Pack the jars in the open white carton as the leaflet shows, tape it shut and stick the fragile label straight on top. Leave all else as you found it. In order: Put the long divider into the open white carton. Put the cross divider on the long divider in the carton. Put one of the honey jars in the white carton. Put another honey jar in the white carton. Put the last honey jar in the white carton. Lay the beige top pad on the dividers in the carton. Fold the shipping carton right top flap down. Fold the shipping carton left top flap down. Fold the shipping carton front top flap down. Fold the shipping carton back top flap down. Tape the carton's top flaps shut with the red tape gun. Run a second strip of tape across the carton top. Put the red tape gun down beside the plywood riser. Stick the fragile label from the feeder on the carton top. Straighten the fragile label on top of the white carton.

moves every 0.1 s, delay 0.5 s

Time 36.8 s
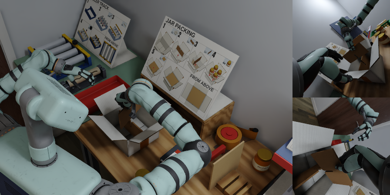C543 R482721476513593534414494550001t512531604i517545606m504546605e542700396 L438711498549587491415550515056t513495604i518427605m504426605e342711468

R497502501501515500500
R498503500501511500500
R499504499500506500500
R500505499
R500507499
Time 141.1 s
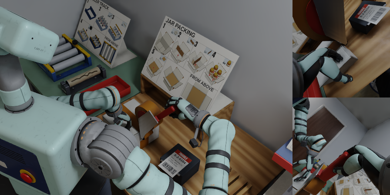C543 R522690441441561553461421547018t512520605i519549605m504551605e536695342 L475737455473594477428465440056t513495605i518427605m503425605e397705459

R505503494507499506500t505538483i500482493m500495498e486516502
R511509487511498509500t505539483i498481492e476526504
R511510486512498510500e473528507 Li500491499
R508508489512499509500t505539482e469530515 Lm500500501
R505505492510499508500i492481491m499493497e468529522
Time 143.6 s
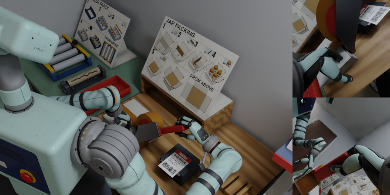C543 R530704434432540561473409530017t523518605i516548605m503547603e517713353 L475737456473594478428465440057t513495605i518426606m503426605e397705459

R503492506 Li500495499
R504491506
R504491506
R504492506502500502500t506540482i498485495m500491496 Li500496500
R504492505e501501510
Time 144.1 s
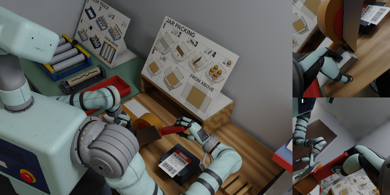C543 R531704435432540561473409530019t517518605i518549605m505551605e517713353 L475737456473594478428465440057t513495605i518426606m503426606e397705459

R503492505
R503493505t511540481i501487495
R504493505 Lm500500499
R504493505t513540481m499489495
R504493504t514540481i499486494
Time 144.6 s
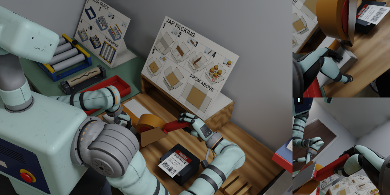C543 R533701437431540561473408530019t508520605i517549605m505554607e520712357 L475737456473594478428465440057t513495605i518426605m504426605e398705459

R504493504
Lm500500501
hold
Rt514540481
Li500496500
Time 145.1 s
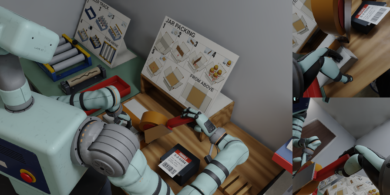C543 R536699440431539561473408529019t507520605i518548605m506555607e523710360 L475737456473594478428465440056t513495605i518426605m504427605e398705459

hold
hold
R501492491500500501500t511539482e496503500
R501486484499500500500t511538483i499487495m499491496e494503497
R493485491495500496500t509537484e497501495
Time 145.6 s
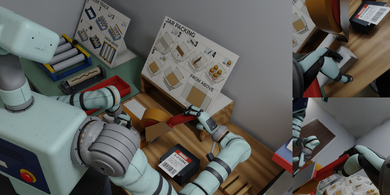C543 R538698441432539561473408529019t509520605i518549605m505554607e523710361 L475737456473594478428465440056t513495605i518426605m504426606e398705459

R485484502491501492500t507536485m499493497
R480484508489501491500t505535485m500494497
R479484510488501491500t504535485
R479483510487501490500
R479483510487501490500
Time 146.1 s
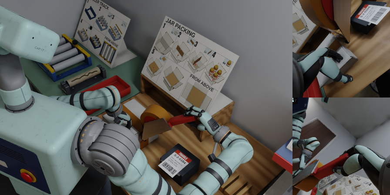C543 R538695437433543560471410532018t516520605i518550606m504552606e522710359 L475737456473594477428465440056t513495605i518426605m504427606e397705459

R478484510488500490500t502534486i499487495m500496498
R478484510488500490500 Li500497500
R478485513488501490500
R477487517488501490500e520481520
R476490522487500490500t501533486m500495498e520479529 Li499497499
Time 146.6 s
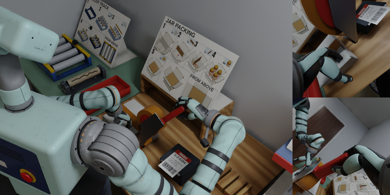C543 R528688442446569547455428553018t518520605i518550606m504551605e528706358 L475737456473594477428465440056t513495605i518426605m504427606e398705459

R476492527486500490500
R476493530487500490500i499485495m500494498
R477494528488500491500t501533486 L497502499
R485495517493501495500 Lm500499500
R494496505498501498500
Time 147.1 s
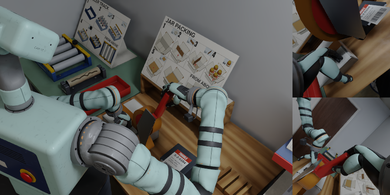C543 R517682449463589528442455568017t518522605i518551606m504552605e540695367 L475737456473594478428465439056t513495605i518426605m504427606e398705459

R498497499500500500500 Li499497501
R499497499
Rt500531486i500482494m500492497
Li500498500
hold
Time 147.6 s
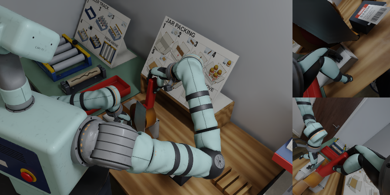C543 R507681461478597509438479575016t517524605i517553607m504553606e546684382 L475737456473594477428465440056t513495605i518426605m504427605e398705458

hold
hold
Rt499530486m501492497
R498497499
R498497499500500501500 Li500498500
